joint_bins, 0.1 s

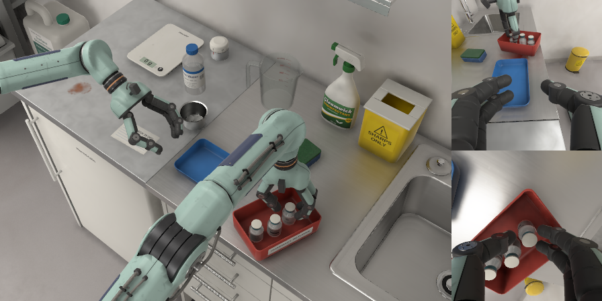R joints -7 62 -12 38 -47 96 42, 792 -260 64, 2 -13 -99, 39 -91 13, 35, tips 0 -30 177, 15 27 178, -15 28 178. L joints 28 59 48 64 -25 79 -19, 730 91 132, 0 -84 -54, -100 0 0, 49, tips 0 36 176, 15 -35 178, -15 -35 178. Torso joints 504. Camera 150 -604 1202, 47 40 -78, 63 -78 -2

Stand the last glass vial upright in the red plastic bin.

127 127 127 126 127 132 126 58 128 128 128 128 128 128 128 128 128 128 128 128 128 128 128 128 82 128 128 128 128 128 128 128 128 128 128
